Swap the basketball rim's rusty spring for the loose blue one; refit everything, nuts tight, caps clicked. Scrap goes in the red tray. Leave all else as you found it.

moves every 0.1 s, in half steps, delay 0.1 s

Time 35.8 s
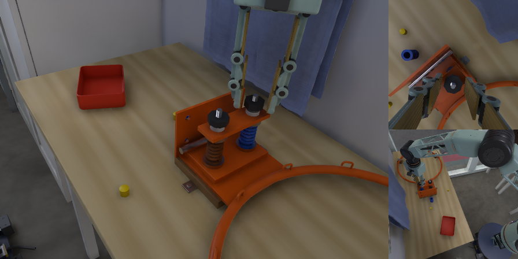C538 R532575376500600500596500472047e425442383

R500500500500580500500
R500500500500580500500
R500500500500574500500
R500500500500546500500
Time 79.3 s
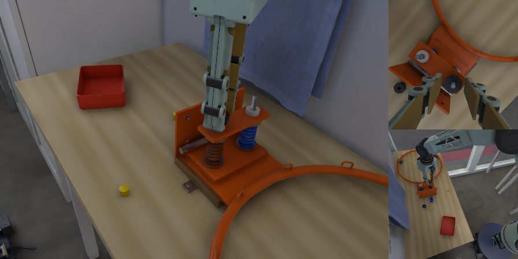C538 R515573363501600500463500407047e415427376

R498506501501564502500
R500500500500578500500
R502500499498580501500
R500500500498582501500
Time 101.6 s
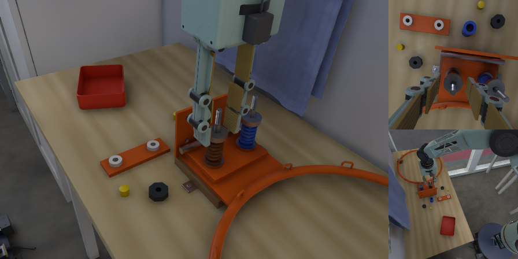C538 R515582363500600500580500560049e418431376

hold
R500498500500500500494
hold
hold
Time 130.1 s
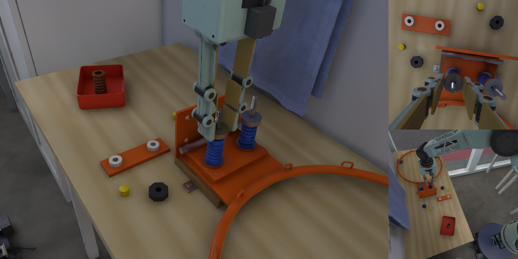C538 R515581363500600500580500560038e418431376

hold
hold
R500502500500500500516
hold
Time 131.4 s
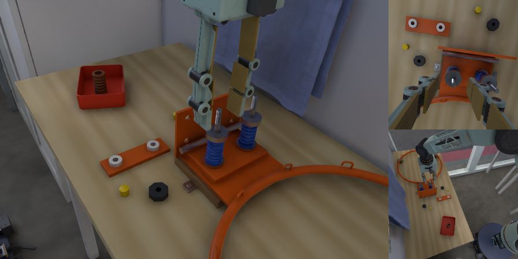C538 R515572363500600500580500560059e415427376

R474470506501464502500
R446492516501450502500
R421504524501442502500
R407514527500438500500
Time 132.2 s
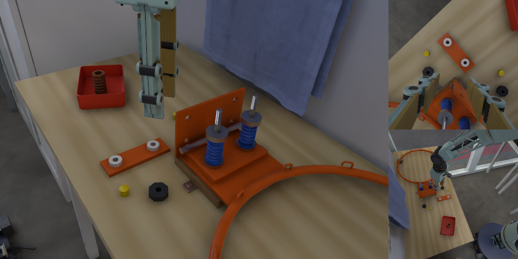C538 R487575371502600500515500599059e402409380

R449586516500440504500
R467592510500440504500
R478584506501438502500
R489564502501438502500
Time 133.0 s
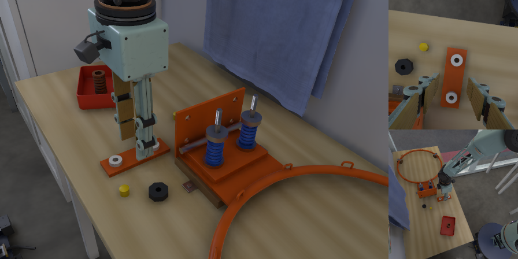C538 R477601374500600500440500580059e410419381

hold
R500470500500486500480
R501438502500468500500
R505408504500462500500
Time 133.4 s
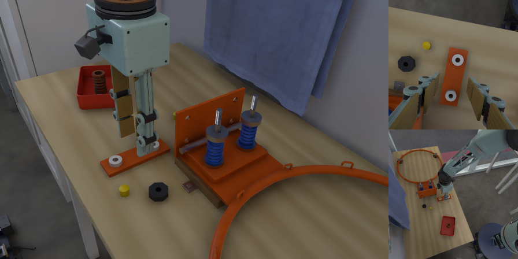C538 R477597374500600500434500575059e409418381

R511402507500462500500
R517410513501462502500
R524436516501462502500
R528478520499464503500
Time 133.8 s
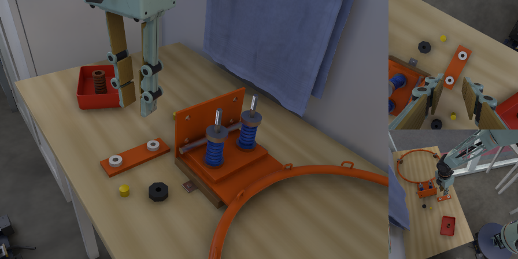C538 R479577376501600500415501553039e400406383

R527514521499464503500
R522550517501466502500
R515572510500472500500
R505580504
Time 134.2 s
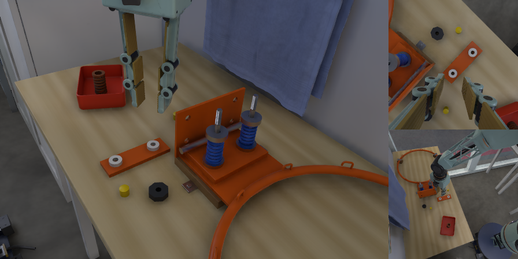C538 R484582380499600500404499529039e403410385

R503578501501496497500
R500574500
R498570501
R500558500
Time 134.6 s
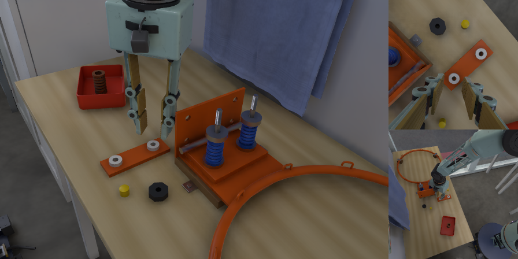C538 R485598380499600500403499525039e411420385

R499542498
R500520500
R500506500
R500500500
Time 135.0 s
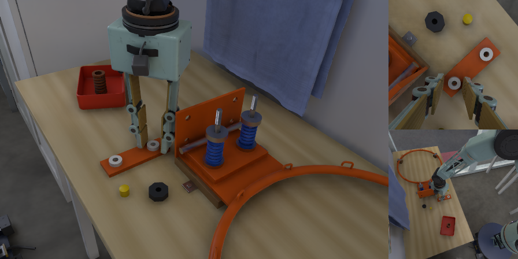C538 R485606380500600500403500525039e416426385

hold
R500500500500500500485
hold
hold
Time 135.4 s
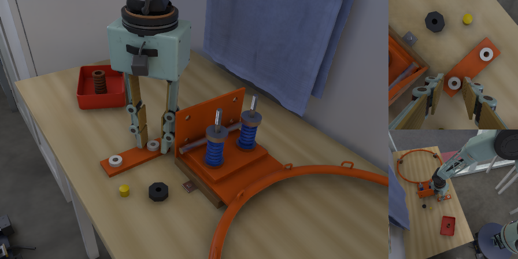C538 R485606380500600500403500525038e416426384

hold
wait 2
R500500500500500500510
hold
hold
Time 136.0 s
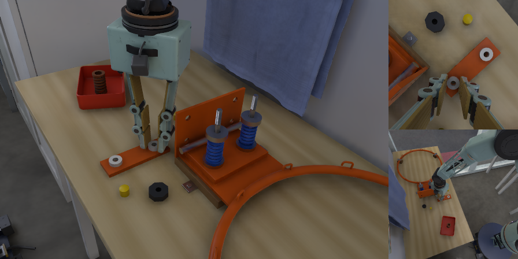C538 R485606380500600500403500525025e416426384

hold
hold
hold
R500476500500500500503
R500452500
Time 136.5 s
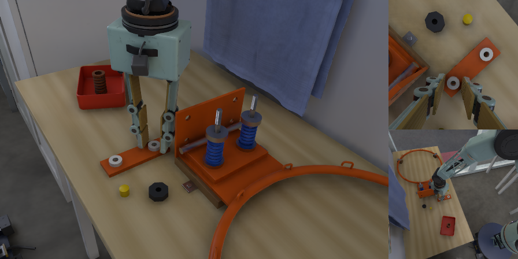C538 R485606380500600500403500525035e416426384

R500434500
R500434500
R500434500
R500436500
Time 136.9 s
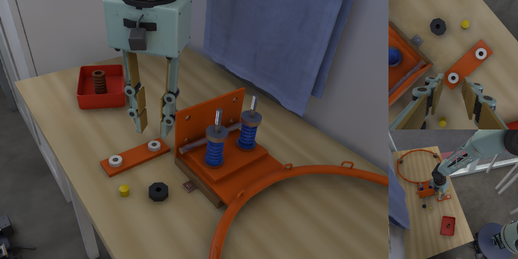C538 R485594380500600500403500525038e410418385

R492456495
R483474487501496502500
R465504472501494502500
R448524459500494500500
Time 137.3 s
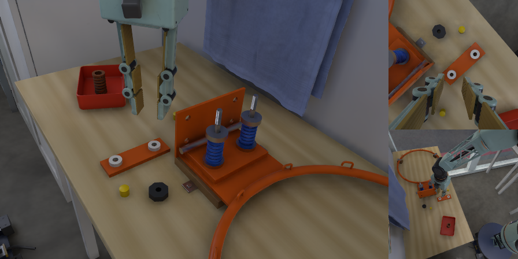C538 R483584379500600500403500524038e404411384

R438548455500496500500
R442562458498496501500
R458574469499494503500
R473572481499494503500
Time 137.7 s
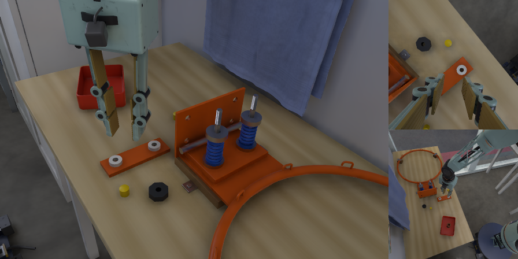C538 R471593370501600500402501520038e404411378

R487560489
R496540498
R501516502
R501504502
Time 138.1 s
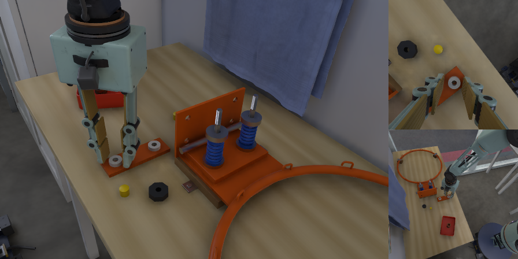C538 R468605367500600500402500518038e409419375

hold
hold
R500500500500500500486
hold
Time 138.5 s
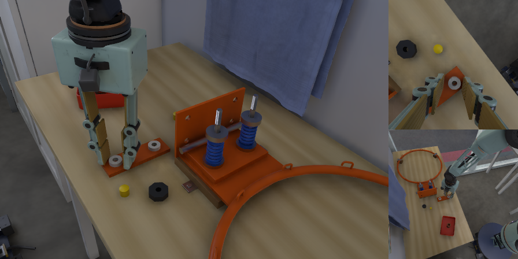C538 R468606368500600500402500518038e410419375

hold
hold
R500500500500500500497
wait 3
R500500500500500500511
hold
hold
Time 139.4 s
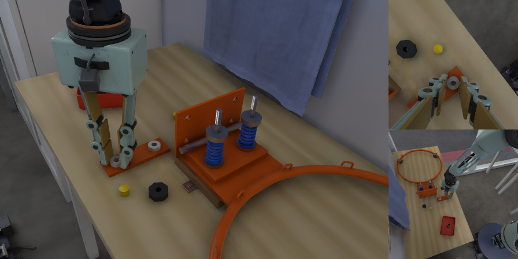C538 R468606368500600500402500518025e410419375

hold
hold
hold
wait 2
R500486500500506500522
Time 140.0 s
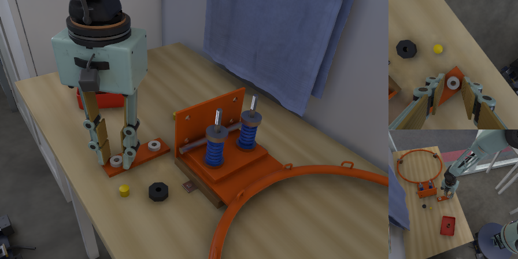C538 R468606368500600500402500518036e410419375

R503474501500514500500
R510470508499534498500
R522478517500552500500
R533486525500560500500
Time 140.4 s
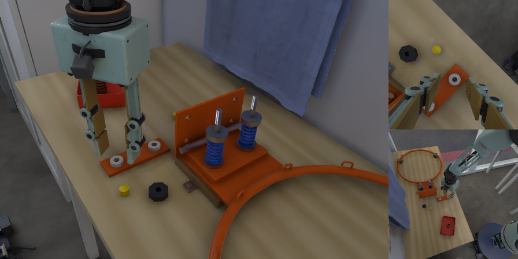C538 R469601369500600500406500535058e407416376

R536494525500562500500
R529504522500562500500
R517510513500556500500
R508508505502534499500
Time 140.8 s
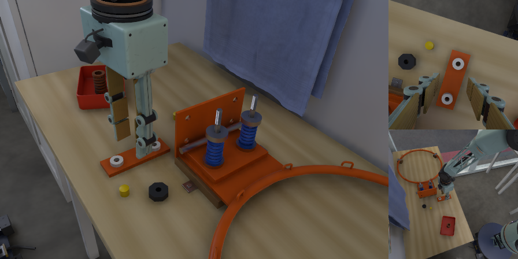C538 R476600374499600500432500573058e409418380

R501502502502512499500
hold
R500500500
R502502499
R500516500
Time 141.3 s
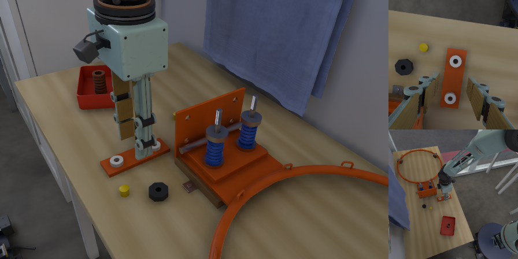C538 R476601374500600500440500580058e410419380

R500530500
R500536500
R500530500
R500516500499500498500
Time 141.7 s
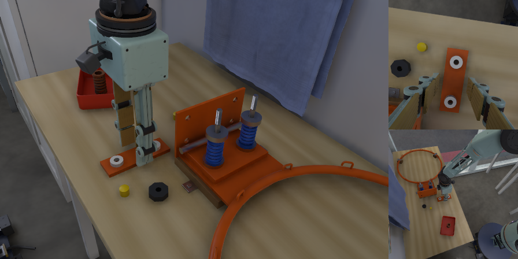C538 R476606374499600500440499580058e413423380

R500504500
hold
hold
R500500500500500500480
